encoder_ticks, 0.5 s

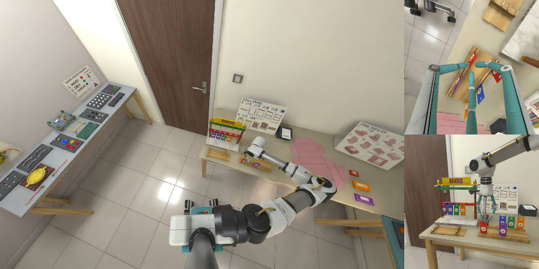R joints 65 74 -88 116 71 -72 66, 465 -404 110, 3 -2 -100, 94 -35 4, 21, tips 0 -17 200, 15 8 200, -15 9 200. Torso joints 465. Base. Camera 46 -13 1196, 53 -1 -85, -3 -100 -1
2783,2889,1042,3371,2850,1227,2801,21,0,-17,200,15,8,200,-15,9,200,465,0,0,2048

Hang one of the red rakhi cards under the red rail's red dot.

2771,2884,1037,3362,2840,1241,2802,14,0,-12,200,11,6,200,-11,6,200,465,0,0,2048
